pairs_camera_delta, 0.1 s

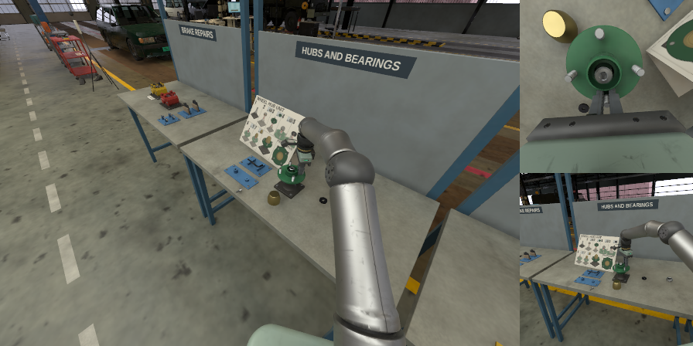R 186 -9 896, -1 75 67, 0 -67 75, 9. Camera 698, 0 -75 -67

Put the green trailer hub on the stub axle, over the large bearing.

position x=-1 y=+0 z=-1 rotation rx=+0.0 ry=-0.9 rz=+0.9 grip=-9
